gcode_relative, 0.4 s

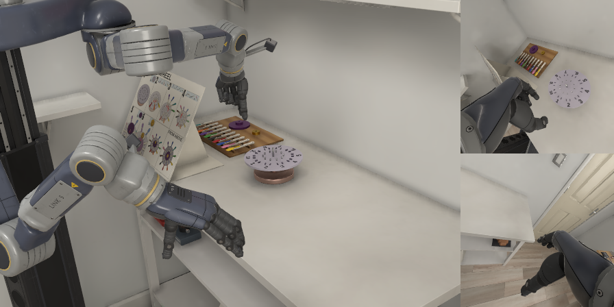R 568 -69 1009, 1 13 -99, 77 63 9, 96, tips 15 -12 123, 21 106 124, 4 106 125, -13 107 122, -28 104 102. L 280 452 1030, 17 -5 -99, 70 -69 15, 27, tips 15 -17 125, 16 -74 125, 6 -44 75, -10 -40 66, -22 -39 60. Base. Camera 1067 -600 1496, -57 71 -41, 80 60 -7

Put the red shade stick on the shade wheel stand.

T1 G91 G1 X-0.1 Y0.4 Z0.0
T2 G91 G1 X-49.6 Y72.8 Z-28.8 A-2.6 B5.1 C5.2 S8.1
T2 M100 (thumb) -0.2 -11.4 0.1
T2 M100 (index) 0.1 7.8 0.2
